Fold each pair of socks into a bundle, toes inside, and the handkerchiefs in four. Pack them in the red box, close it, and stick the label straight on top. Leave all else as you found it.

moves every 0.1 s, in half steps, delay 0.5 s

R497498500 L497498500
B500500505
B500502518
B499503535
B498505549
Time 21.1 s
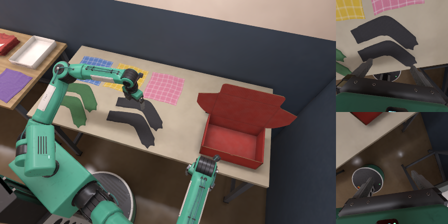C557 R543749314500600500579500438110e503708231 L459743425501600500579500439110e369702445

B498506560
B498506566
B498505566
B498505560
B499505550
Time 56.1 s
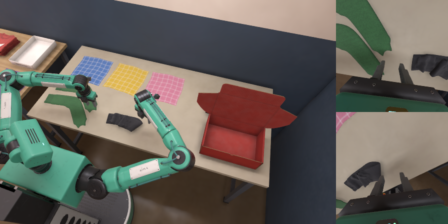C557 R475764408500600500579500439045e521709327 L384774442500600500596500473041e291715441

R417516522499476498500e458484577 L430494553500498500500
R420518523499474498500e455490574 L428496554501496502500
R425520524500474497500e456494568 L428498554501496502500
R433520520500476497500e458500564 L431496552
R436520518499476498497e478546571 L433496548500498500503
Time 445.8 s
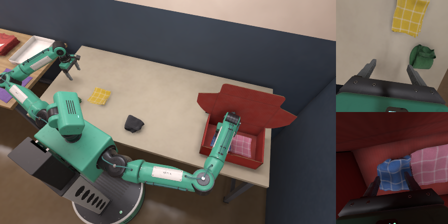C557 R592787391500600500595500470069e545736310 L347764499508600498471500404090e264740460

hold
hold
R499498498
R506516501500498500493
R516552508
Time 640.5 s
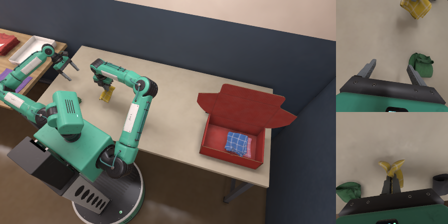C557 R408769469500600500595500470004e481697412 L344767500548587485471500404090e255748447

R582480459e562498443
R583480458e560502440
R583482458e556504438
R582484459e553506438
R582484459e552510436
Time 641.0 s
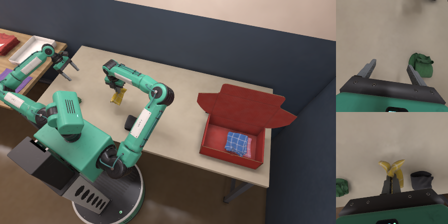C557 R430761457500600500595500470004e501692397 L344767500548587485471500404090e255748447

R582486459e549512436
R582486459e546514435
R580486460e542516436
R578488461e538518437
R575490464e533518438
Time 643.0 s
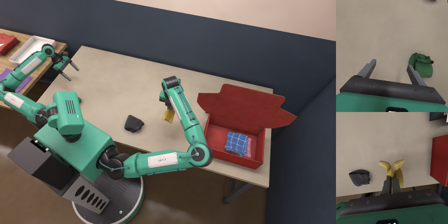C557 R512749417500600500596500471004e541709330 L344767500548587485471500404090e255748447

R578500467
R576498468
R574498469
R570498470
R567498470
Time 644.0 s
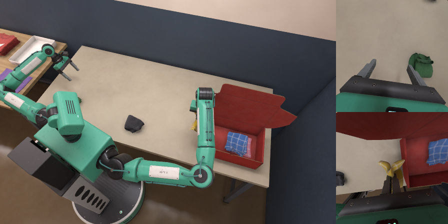C557 R552749400499600500596501471004e543721312 L344767500548587485471500404090e255748447

R556516478
R550520480
R541522482
R531524484
R522530489
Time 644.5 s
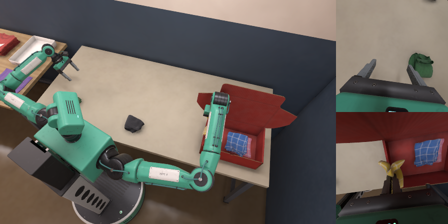C557 R570750394500600500596500471004e543723309 L344767500548587485471500404090e255748447

R514536492e500506493
R511544492
R508550491
R505554494
R502552496
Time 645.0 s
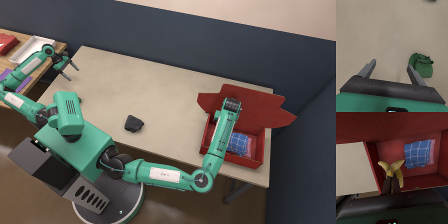C557 R582756389500600500596500471004e543726308 L344767500548587485471500404090e255748447

R500548497
R499542498
R499540498
R499536498
R499522498
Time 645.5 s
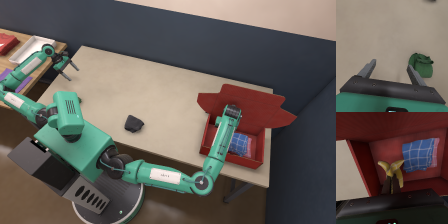C557 R586768387500600500596500471004e544730306 L344767500548587485471500404090e255748447

hold
hold
hold
hold
hold
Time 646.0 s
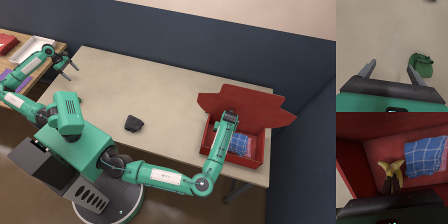C557 R586781387500600500596500471004e544733304 L344767500548587485471500404090e255748447

hold
R497498500
hold
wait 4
R482498503
R468498507e497496492
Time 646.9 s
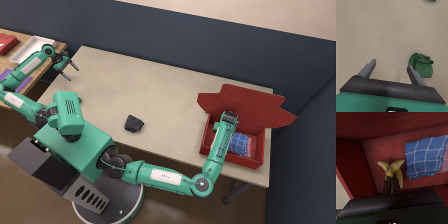C557 R586782387500600500596500471004e544734304 L344767500548587485471500404090e255748447

R469498506e499494498
R480500503
R491506502
R501510502
R506512501
R508514501
R510512500
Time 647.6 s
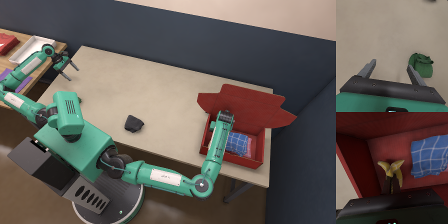C557 R580782388500600500596500471004e543733303 L344767500548587485471500404090e255748447

R510510500
R512508499502502499500
R512508499
R512506499
R512506499
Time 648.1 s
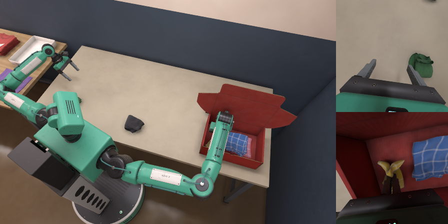C557 R581785389500600500596500471004e544734304 L344767500548587485471500404090e255748447

R513508500
R511510502
R510510500
R510510500
R510510500
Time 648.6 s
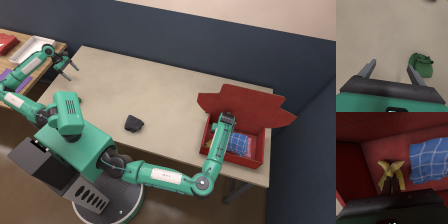C557 R585788389500600500595500470004e544734305 L344767500548587485471500404090e255748447

R510510500
hold
R502502499
hold
hold
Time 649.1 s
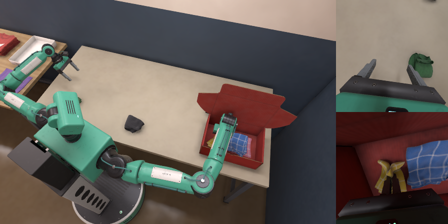C557 R588791389500600500595500470004e545734307 L344767500548587485471500404090e255748447

hold
R497502500
R498506501
R500508503
R500508503
hold
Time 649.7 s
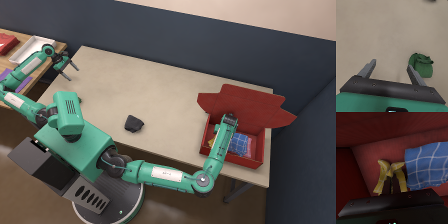C557 R589792389500600500595500470004e545735307 L344767500548587485471500404090e255748447

R499502498
hold
hold
R499502498
R499506498
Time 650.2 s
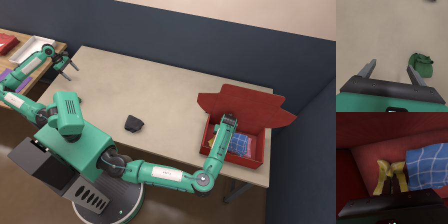C557 R589794390500600500595500470004e545735308 L344767500548587485471500404090e255748447

R499510498
R500510500
hold
hold
hold
R499506498500500500510
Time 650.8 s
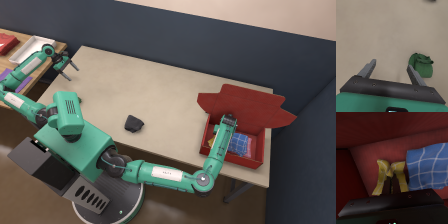C557 R589795390501600500595500470004e545735308 L344767500548587485471500404090e255748447

R499506498500500500505
R499506498
hold
R499506498501500502507
hold
R499506498500500500500
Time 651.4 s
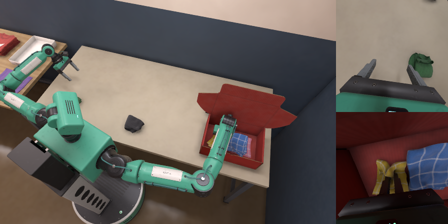C557 R589796390501600500595499470010e545735308 L344767500548587485471500404090e255748447

hold
R499506498500500500508
hold
hold
hold
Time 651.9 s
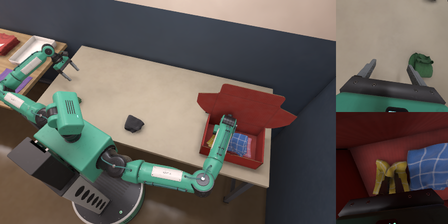C557 R589796390500600500595500470015e545735308 L344767500548587485471500404090e255748447

R499506498500500500508
R496506498
hold
hold
R499504498498500501508
hold
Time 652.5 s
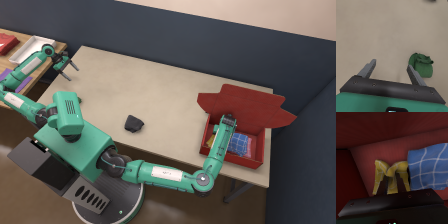C557 R589796391500600500595500470030e545735308 L344767500548587485471500404090e255748447

R499506498
hold
R498504497500500500508
hold
R499506498
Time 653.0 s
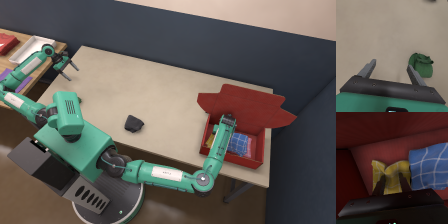C557 R588796391500600500595500470038e545735308 L344767500548587485471500404090e255748447

hold
R499504498500498500508
R496504498
hold
hold
R499504498500500500508
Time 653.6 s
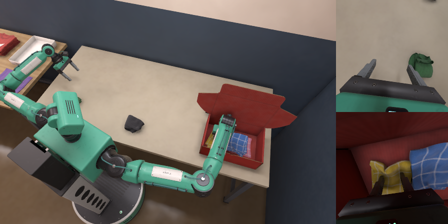C557 R588796391501600500595499470046e545735308 L344767500548587485471500404090e255748447

hold
R497506500
hold
R499504498498500501508
R498506497
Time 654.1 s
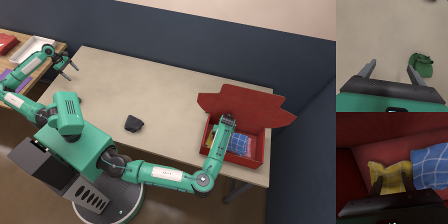C557 R588796391501600500596499471054e545736308 L344767500548587485471500404090e255748447

R496506498500500500500
Re501494504
hold
hold
hold
R499496498
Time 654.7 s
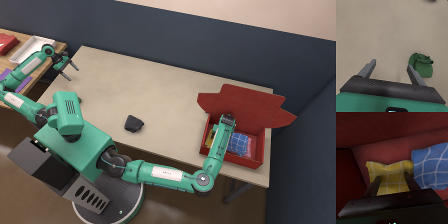C557 R587796391500600500596500470069e545735308 L344767500548587485471500404090e255748447

R499486498
R499472498
R498458497
R500446493
R504436489
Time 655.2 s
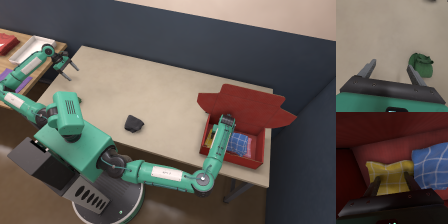C557 R587796391501600500595500470069e545735308 L344767500548587485471500404090e255748447

R507422482
R509416478e497478500
R506444485
R501480494
hold
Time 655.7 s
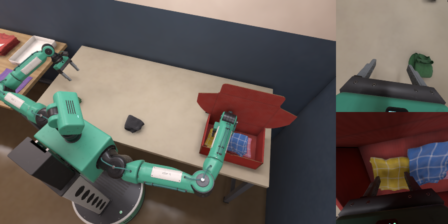C557 R587786390500600500595500470069e545733307 L344767500548587485471500404090e255748447

hold
R499498498
hold
R491478502500496500500
R476446505500488500500
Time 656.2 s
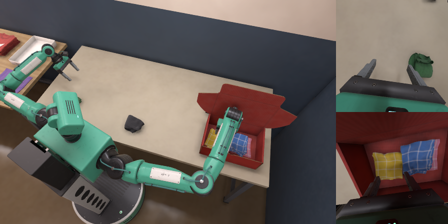C557 R589772387500600500595500470069e544730306 L344767500548587485471500404090e255748447

R462430509500482500500
R452440513500482500500
R442460516500478500504
R429480518500472500500e498488501
R416490521500468500503e498490497
R402494523500466500500e500494503
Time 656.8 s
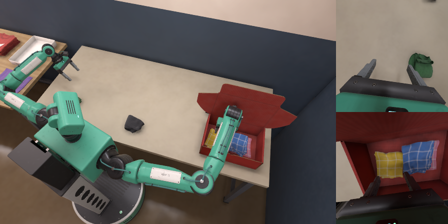C557 R587767388500600500597500474069e544729307 L345767500548587485471500404090e255748447

R395496524500466500503e500494507
R394498525500466503500e500490510
R398498524500466503504
R404500522501468502500
R407502520501468502504
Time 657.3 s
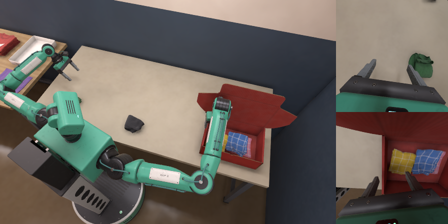C557 R570758393501600500600499497076e543726307 L344767500548587485471500404090e255748447

R409504518501468502500
R408508517500468500504e500478530
R408510517498468501500
R409510516500468503504
R411510514501468502500
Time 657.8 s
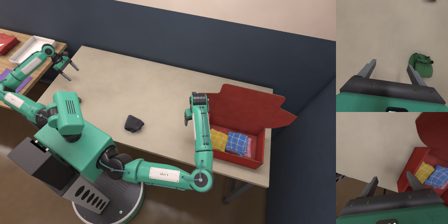C557 R542757400501600500596499529083e543724309 L344767500548587485471500404090e255748447

R411512514501468502504
R411512514501468502500e497476550
R411512514501468502503e494472555
R409512516500470500500
R409514516498470501500
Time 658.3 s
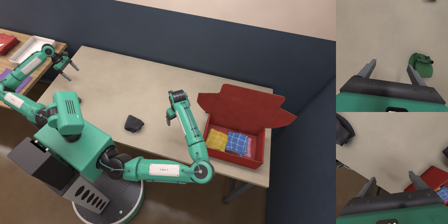C557 R518760405501600500583500556095e544719317 L344767500548587485471500404090e255748447

R410518517500472503500
R409520516501472502505e485478576
R411520514501472502500e478476581
R411520514501472502500e474480585
R409522516501472502500e470484590
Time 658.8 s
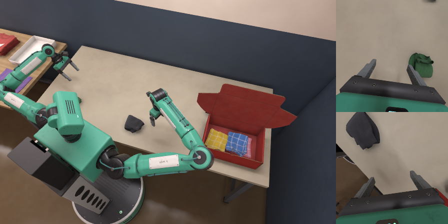C557 R493763410501600500563499578102e543713331 L344767500548587485471500404090e255748447

R431518512501478502500e473490570
R468508504501488502500
R494500499
hold
hold
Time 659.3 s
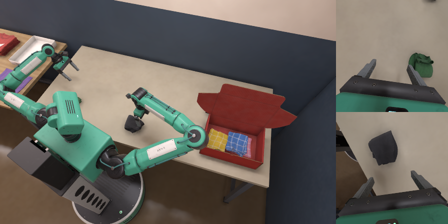C557 R468769415501600500540500592107e537706353 L344767500548587485471500404090e255748447

hold
hold
hold
hold
R503500498
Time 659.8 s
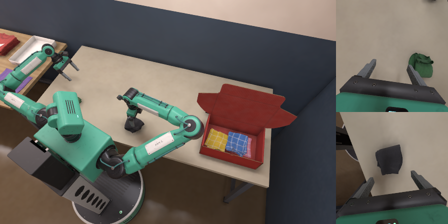C557 R459771416500600500529500596107e534705362 L344767500548587485471500404090e255748447

hold
R500500497e502498506 L500500497e500498500
Re500494507 Le499492498
Re500492507 Le499484498
Re500492507 Le499482498
Re502488509 Le498478497
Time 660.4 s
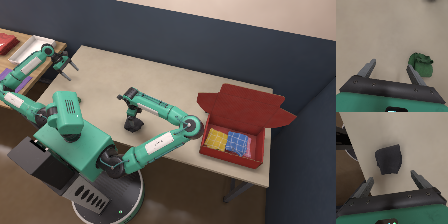C557 R459771417500600500530500596107e534705362 L344767500548587485471500404090e255748447

Re503486510 Le498476497
R500500497e503484510 Le496472495
R500500497500500500500e501484512 Le496470495
R500500497e501484512 Le496468495
Re502482513 Le496464495
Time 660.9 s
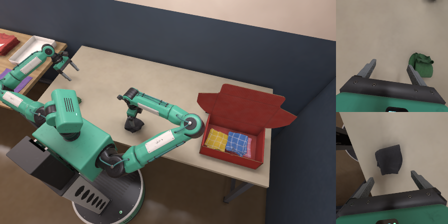C557 R459771417500600500530500596107e534703363 L344767500548587485471500404090e255746446

Re502480513 Le498462494
Re501480514 Le496458495
Re502482513 Le498460497
Re502482513 Le499458498
Re501482514 Le499458498
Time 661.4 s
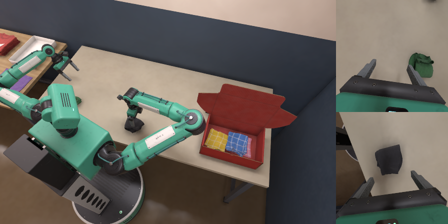C557 R459771417500600500530500596107e535699366 L344767500548587485471500404090e254738444

Re501482514 Le499458498
Re501480514 Le500456500
Re501482514 Le501454502
Re501482514 L500498497e501452502
R499498498e499482516 Le502452503
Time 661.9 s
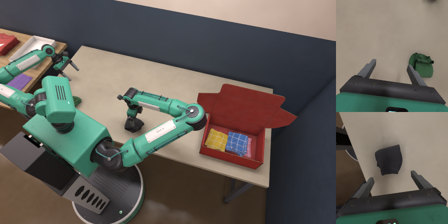C557 R459772417500600500530500596107e536693369 L344767500548587485471500404090e253728443

Re498482514 Le502454506
Re500486510 Le502460506
Re502488509 Le504466505
Re500486510 L500496497e502462506
Re500486510 Le503460508
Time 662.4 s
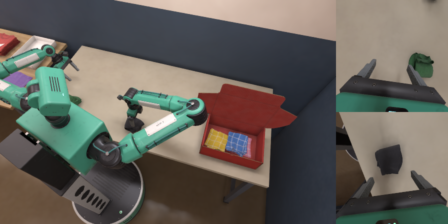C557 R459772417500600500529500596107e536688373 L344767500548587485471500404090e253716442

Re500486510 L499498496e503462508
Re498486511 Le504460509
Re499486508 L500496497e506460508
R500498497e499490506 Le506468508
Re499492506 Le503478508
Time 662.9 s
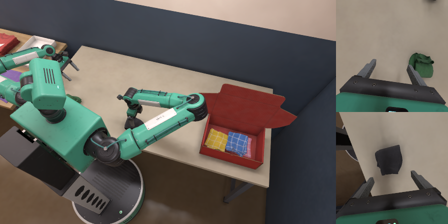C557 R459772417500600500529500596107e536684376 L344767500547587485470500404090e253705443

R500496497e501494504 Le505484506
Re500498503
L500496497e502492506
Le501490504
hold
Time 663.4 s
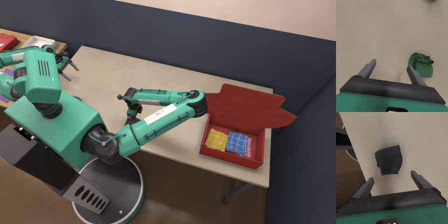C557 R459772417500600500529500596107e536680379 L344767500547587485470500404090e254695445

hold
hold
L492494476503500510505
L482494453508500521510
L478494444509500526500
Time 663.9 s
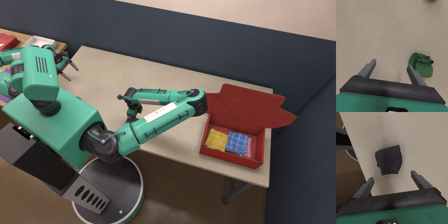C557 R459771417500600500529500596107e536679379 L344767500547587485470500404090e255692446

L477494440508500527505
L478498437508500527500
L478500434508500527500
L479506428508500527500
L482512423508502527505e494502485
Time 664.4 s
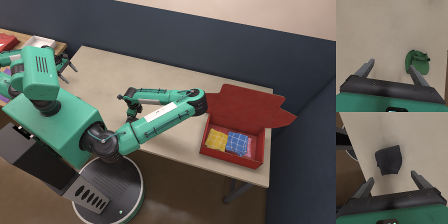C557 R459771417500600500529500596107e536679379 L342767494539592489471501404100e253692443

L486518415508502527500
L490520417508500524500
L495514446504500515500
L500504480
hold
